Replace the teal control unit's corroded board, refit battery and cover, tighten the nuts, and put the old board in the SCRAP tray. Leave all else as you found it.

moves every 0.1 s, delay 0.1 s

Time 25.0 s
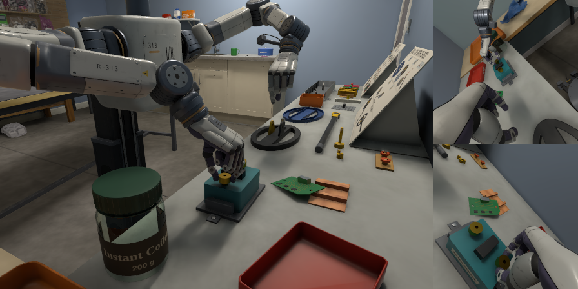C521 R504567383499600500599501489010t516529624i515565625m507544565r491541557l479541552e406502351 L547542465500600500548500588020t515478624i515429626m506456574r490460566l478461560e546473562

R500500500501461500500
R500500500501460499500m500501499r500501499
R500500500500458499500
R500499500500454499500
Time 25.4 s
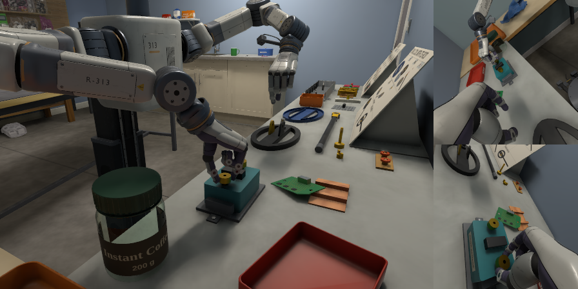C521 R504567383499600500591501541011t516529624i515565625m507545563r490542557l478542551e406502351 L547542465500600500548500588020t515478624i515429626m506456574r490460566l478461560e546473562

R500500500500451500500
R500500500500447500500
R500500500500442500500
R500500500500440500500
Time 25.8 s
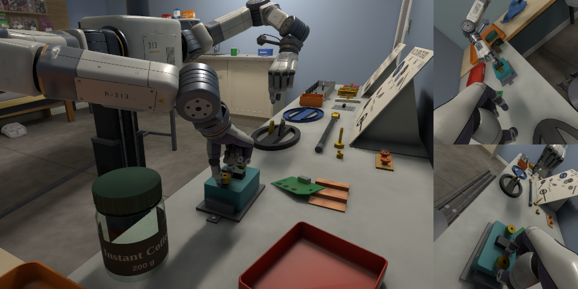C521 R504567383500600500549500587011t516529624i515565625m507545563r490542556l478542551e416504350 L547542465500600500548500588020t515478624i515429626m506456574r490460566l478461560e546473562

R500500500500440500500
R499500500500441500500e550501510
R499500500500441500500e550493513 Le499499500
R499500500500440500500
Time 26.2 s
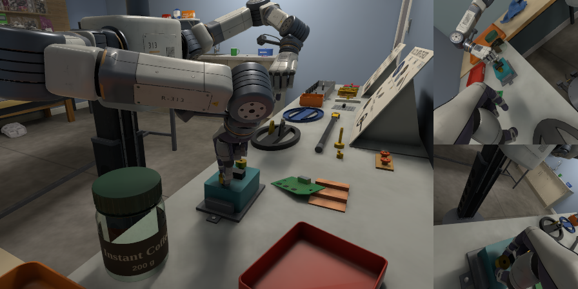C521 R504567383501600500471500596011t516529624i515565625m507545562r490542556l478542551e436506352 L547542465500600500548500588020t515478624i515429626m506456574r490460566l478461560e546473562

R500499500499440500500e540494515
R500499500499440500500e535493515
R500500500499441500500e528484514
R500500500500442500500t500515496i503483495r500501500e522476513
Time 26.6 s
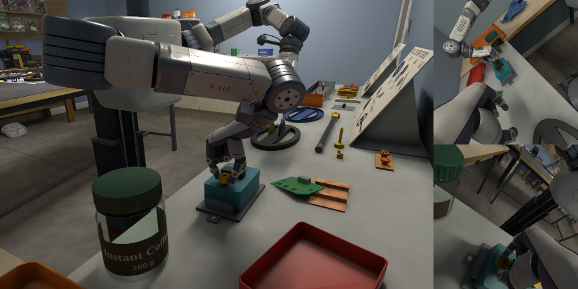C521 R504567383501600500411500545011t516529624i515565625m507545562r490542556l478542551e452503357 L547542465500600500548500588020t515478624i515429626m506456574r490460566l478461560e545473562

R500499500500446500500
R500499500500456500500
R499500501500466500500e500509499
R499500501500478500500e496520496
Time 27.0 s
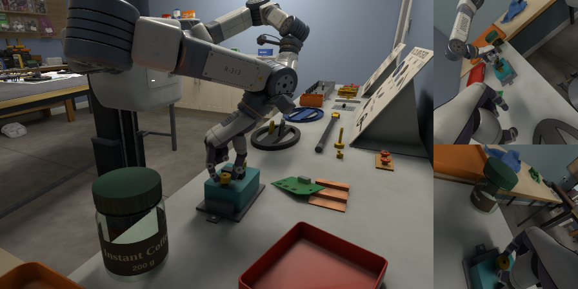C521 R504567383500600500403500475011t515529624i515565625m507545562r490543556l478542551e458497361 L547542465500600500548500588020t515478624i515429626m506456574r490460566l478461560e546473562

R499500500500489500500
hold
hold
R500500501
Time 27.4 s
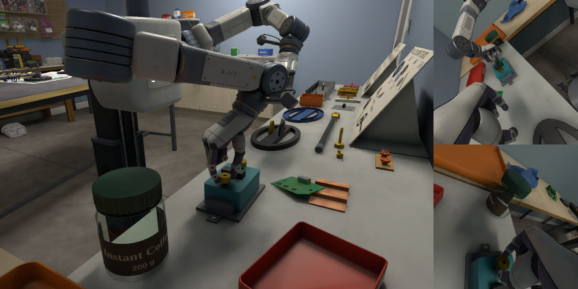C521 R504567383500600501410500456011t516528624i516564625m507545562r490543556l478542551e457502360 L547542465500600500548500588020t515478624i515429626m506456574r490460566l478461560e545473562

Rt500512497i501488497
R500500500500502500500t500504499i500496499
R500500500499506500500t500499500i500501500e503496502
R500500500499517500500t500497500i501503500e504490503
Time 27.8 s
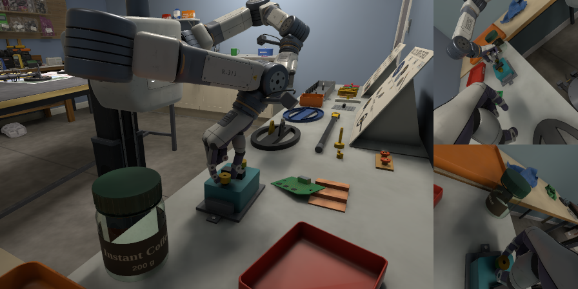C521 R504567383500600500409500458012t515528624i515565625m507545562r490543556l478542551e457502360 L547542465500600500548500588020t515478624i515429626m506456574r490460566l478461560e545473562

R500500500500530500500t500495500i500505500
R501500499500544500500i500504500e496499498
R500501499501553500500m500499503r500499502l500499501
R500500499500558500500m500499506r500500504l500498504
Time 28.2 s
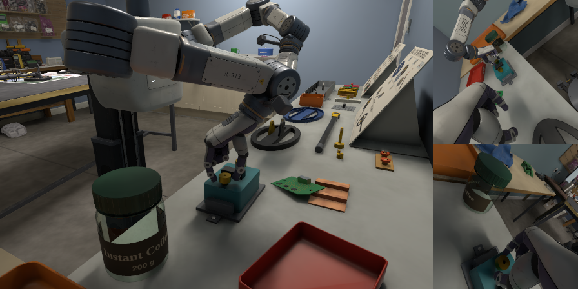C521 R504567383500600499400500500020t515523624i515570625m507545563r490543556l478542551e457500360 L547542465500600500548500588020t515478624i515429626m506456574r490460566l478461560e545473562

R500500500500559500500r500498505l500499503e476507488
R500500500500559500500m500500506r500499503l501498503
R500500499500559500500m500500505r500500502l501499504e465501486
R499500499500558500500m500499505r500500502
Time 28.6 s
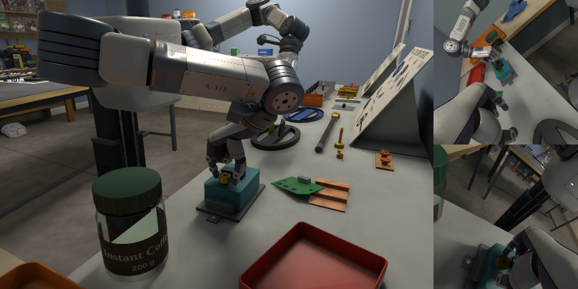C521 R504567383500600500431500572020t515522624i516570625m507544570r490541561l479539555e449503356 L547542465500600500548500588020t515478624i515429626m506456574r490460566l478461560e545473562

R499500500500558499500l500501503
R499500500500559499500r500500502l500500502e449499488
R499500500500559499500r500500502
R500499500500558499500
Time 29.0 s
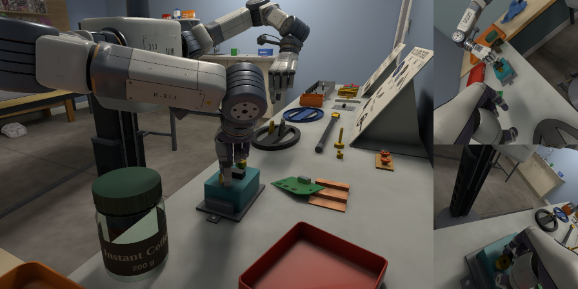C521 R504567383499600500503500600019t515522624i516571625m507543574r490541564l479539559e432503351 L547542465500600500548500588020t515478624i515429626m506456574r490460566l478461560e545473562

R499500501500557499500r500499501
R500500501500553499500r500499501e456497500
R500500501500547499500
R500500501500543500500
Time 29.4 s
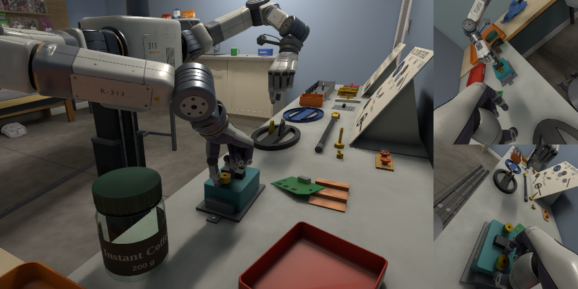C521 R504567383499600500570500572019t515522624i516571625m507543574r490540565l479539560e413503351 L547542465500600500548500588020t515478624i515429626m506456574r490460566l478461560e546473562

R499500501500541500500
R499500501500540500500
R500500501500539500500
R501500500500540500500
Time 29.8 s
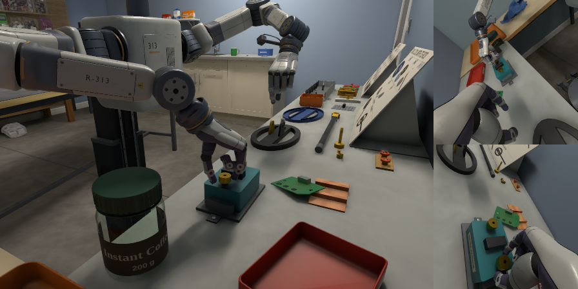C521 R504567383499600500597501525019t515522624i516571625m507543574r490540566l479539560e405502351 L547542465500600500548500588020t515478624i515429626m506456574r490460566l478461560e545473562

R501500500500541500500
R501500499499544500500
R501500500499548500500e533496498
R501500500499553500500
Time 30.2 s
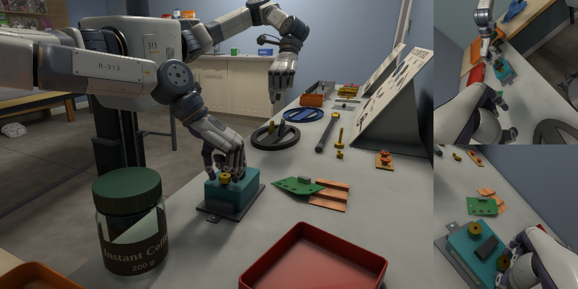C521 R504567383499600500595501470019t515522624i516571625m507543574r490540566l479539560e407502351 L547542465500600500548500588020t515478624i515429626m506456574r490460566l478461560e545473562

R501500500500556500500
R501500499500558500500
R500501499499559500500e565499510
R500501500499560501500
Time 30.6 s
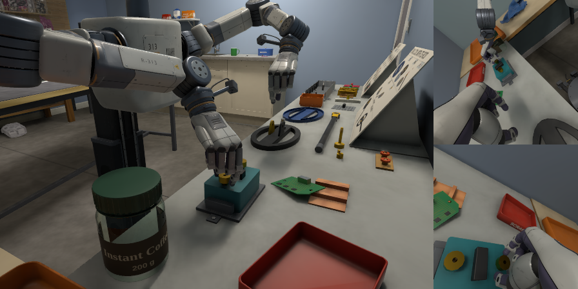C521 R504567383501600501549500413019t515522624i516571625m507543574r490540566l479539560e426501351 L547542465500600500548500588020t515478624i515429626m506456574r490460566l478461560e545473562

R500501501500559502500e558487518
R500501501500559502500e551473521
R500499500499559502500e545465524
R500499500500555501500i499501500e534470522
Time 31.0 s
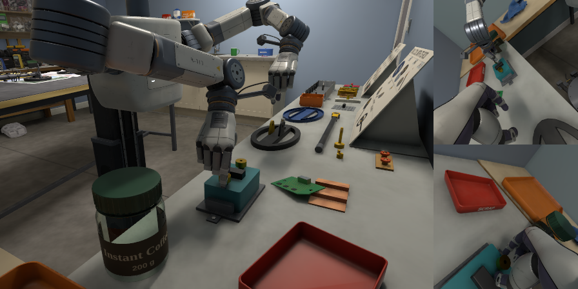C521 R504568383501600500473500404018t515523624i516571625m507543574r490540566l479539560e449497356 L547542465500600500548500588020t515478624i515429626m506456574r490460566l478461560e545473562

R500500501500540501500e521480515
R501501503501523501500e519467520
R500501502501514501500e522443534
R500499500500513501500t500497501e524432546
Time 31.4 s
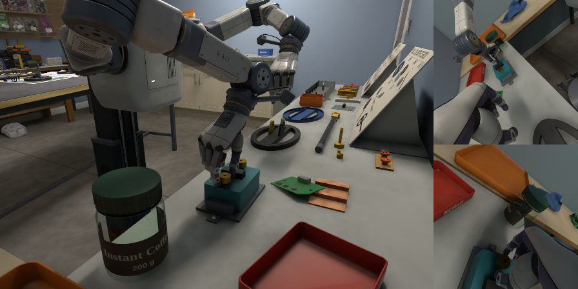C521 R504568383500600500432500427017t515525624i515571625m507543574r490540566l479539560e459487363 L547542465500600500548500588020t515478624i515429626m506456574r490460566l478461560e545473562

R501498499500514500500t499496501e520448543
R501498499500512500500e513470530
hold
Rt500497500
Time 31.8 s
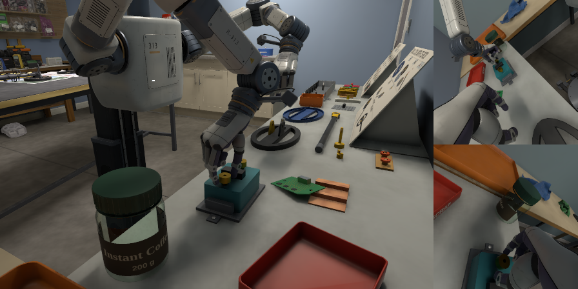C521 R504567383500600500420500440019t515523625i515571625m507543574r490540566l479539560e467466378 L547542466500600500548500588020t515478624i515429626m506456574r490460566l478461560e545473562

R500500499500500500500
Rt501500500
Rt500505500i500496500
Rt500506500i500494500
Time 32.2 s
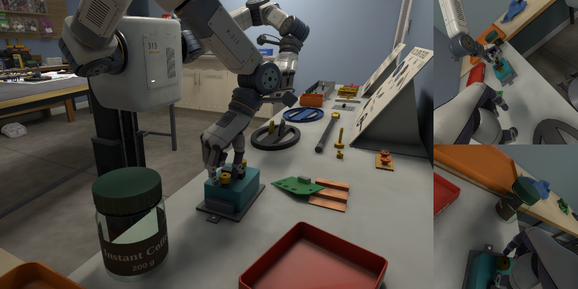C521 R504567383500600500420500440021t515521625i515571625m507543574r490540566l479539560e468466379 L547542465500600500548500588020t515478624i515429626m506456574r490460566l478461560e545473562

Rt500506500i500494500
Rt500505500i500494500
Rt500505500i500499500
Rt500506498i501494498
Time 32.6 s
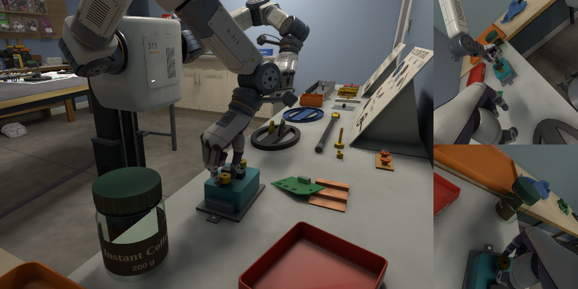C521 R504567383500600500420500440012t515527625i515566626m507543574r490540566l479539560e468466379 L547542465500600500548500588020t515478624i515429626m506456574r490460566l478461560e545473562

Rt501512496i502487496m500500497r500500498l501501498
R500501500t501517494i503481494r500500497
Rm500500497l501500497
R500500500500489500500m500500497r500500497l500500497e495504493
R500500501500474500500m500500497r500500497e488511482
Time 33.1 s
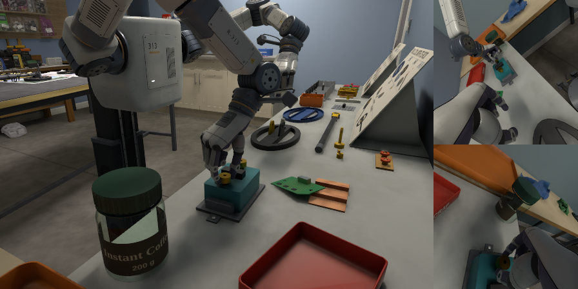C521 R504567383500600500420500440010t515529624i515565625m507543571r490540563l479540557e468466379 L547542465500600500548500588020t515478624i515429626m506456574r490460566l478461560e545473562

R500500501501458500500m500500497r500500497l500500498e478520469
R500500501501447500500m500500497r500500497l500501498e469529461
R500500501501442500500e460538457
R500500502500441499500m500500497r500501498l500501498e452543457
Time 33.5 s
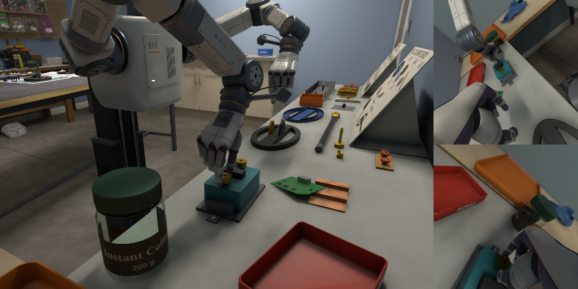C521 R504567383499600500457500410010t515529624i515565625m507544567r490540559l479540554e460472369 L547542465500600500548500588020t515478624i515429626m506456574r490460566l478461560e545473562

R500500502500441499500e445543461
R500499501500441499500
R500499501501440499500m500501498r499501499l500501498e432527477
R500499501500440499500
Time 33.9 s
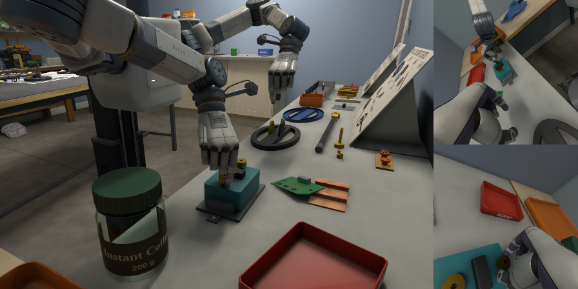C521 R504567383499600500534500406010t515529624i515565625m507544564r491541558l478541552e440487355 L547542465500600500548500588020t515478624i515429626m506456574r490460566l478461560e545473562

R499500501500443499500
R500499501500444500500t503516496r500501499
R500500501501449500500
R500500501501455500500e471502501
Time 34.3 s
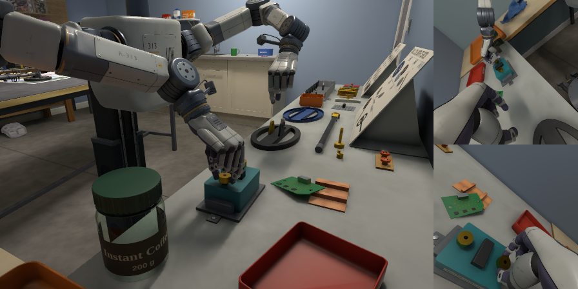C521 R504567383499600499590501457011t514529624i515565625m507545563r490542556l478542551e415494351 L547542465500600500548500588020t515478624i515429626m506456574r490460566l478461560e545473562

R499500501501460500500
R500500501500463500500
R500500500500464500500e495507499
R500499500500465500500e499513498
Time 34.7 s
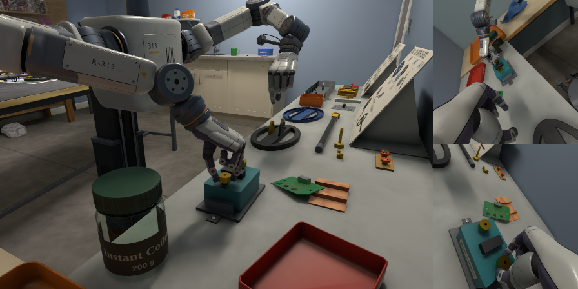C521 R504567383499600500599501512011t514529624i515565625m507545563r490543556l478542551e407494352 L547542465500600500548500588020t515478624i515429626m506456574r490460566l478461560e545473562

R500500500501464500500e504519497
R500500500500460500500e512520497
R500500500501455500500
R500500501500449500500
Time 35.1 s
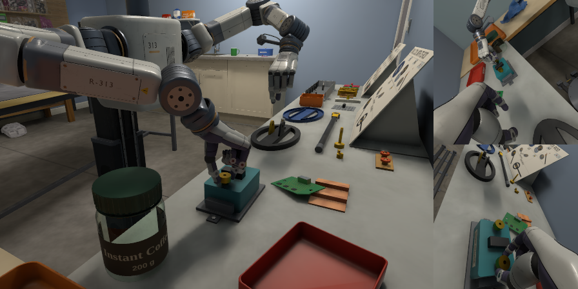C521 R504567383499600500582501558011t515528624i515564625m507545563r490543556l478542551e409501351 L547542465500600500548500588020t515478624i515429626m506456574r490460566l478461560e546472562

R500500501501445500500
R500500501500442500500
R500500500501441500500
R500500500500441500500
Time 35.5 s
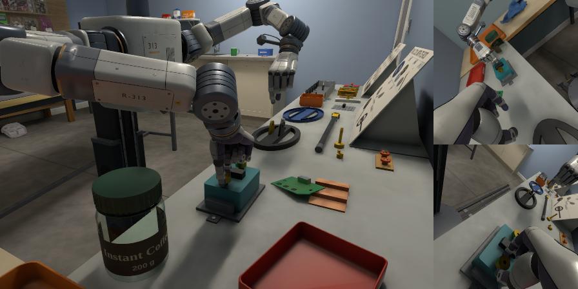C521 R504567383500600500524500597011t515528624i515564625m507545563r490543556l478542551e423504350 L547542465500600500548500588020t515478624i515429626m506456574r490460566l478461560e545473562

R500500501500440500500e553498512
R500500501499440500500e549492514
R500499500499440500500e546489516
R500500500499440500500
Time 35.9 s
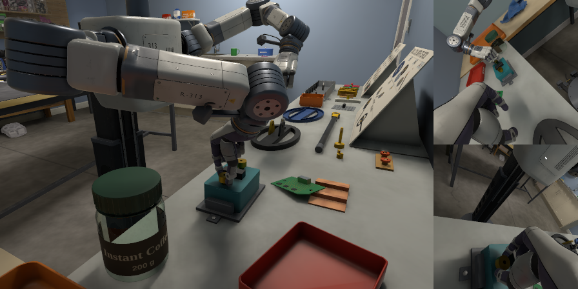C521 R504567383500600501447500585011t516528624i515564625m507545563r490543556l478542551e443504354 L547542465500600500548500588020t515478624i515429626m506456574r490460566l478461560e545473562

R500500500499440500500e533492515
R501499500499440500500e526483514
R501500500499440500500
R500500500499447500500
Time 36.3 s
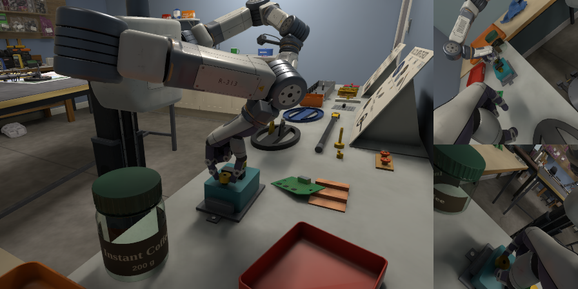C521 R504567383500600501402500522011t517528624i515564625m507545563r490543556l478542551e455500359 L547542465500600500548500588020t515478624i515429626m506456574r490460566l478461560e545473562

R501500501499457500500
R501500500499468499500e500511499
R501500500499481499500e497515497
R500500500
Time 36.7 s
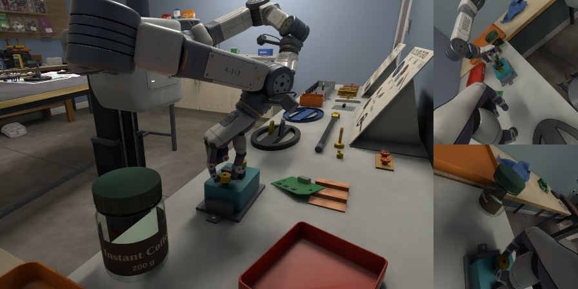C521 R504567383499600501407499462011t517529624i515565625m507545563r490543556l478542551e458500360 L547542465500600500548500588020t515478624i515429626m506456574r490460566l478461560e545473562

hold
hold
Rt499516495i503484495
R501500500499502499500t499507498i501492498
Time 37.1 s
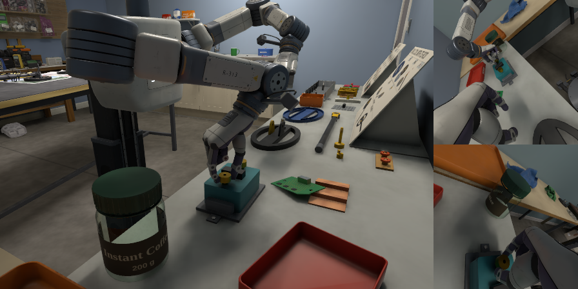C521 R504567383499600500410499456011t517529624i515565625m507545563r490543556l478542551e458502360 L547542465500600500548500588020t515478624i515429626m506456574r490460566l478461560e545473562

R501500500499505499500t500499500i499500500e501494501
R500500500500517499500t501498500i500502500e502488502
R500500500500530499500t501496500i500504500
R500500500500544500500t500494500i500505500m500499503r500499502l500499502e496498498
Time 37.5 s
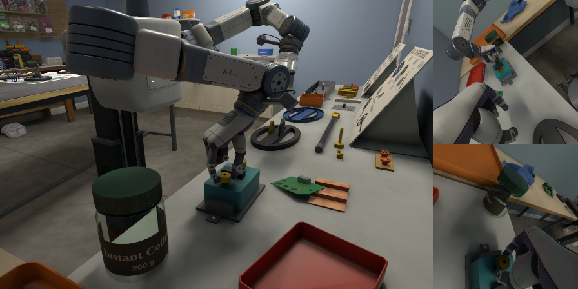C521 R504567383500600499406500465013t516527624i515567626m507545563r490543556l478542551e458500360 L547542465500600500548500588020t515478624i515429626m506456574r490460566l478461560e545473562

R500500499500553500500t499496500m500499507r500499504l500499503
R500499498501558500500m500498507r500497505l501498506
R500500499501558499500t499500500m499500506r500499506l500499504e474507487
R499500499500558499500i500499500m499501505l500500502
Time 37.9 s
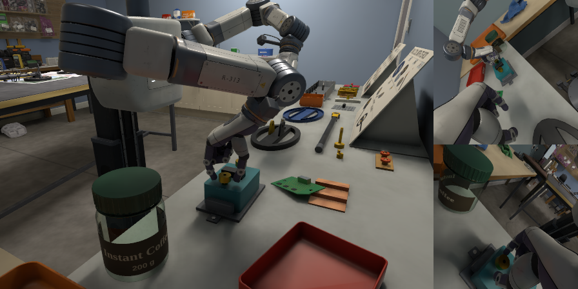C521 R504567383500600499405501530020t516522624i515572626m507543569r490541560l478540554e455501358 L547542465500600500548500588020t515478624i515429626m506456574r490460566l478461560e545473562

R500500500500559500500r500501503l500500502e465502486
R499501500501559500500r500500502
R500500500501559499500m500500501r500500502
R499499499500559499500l501500501e447501488
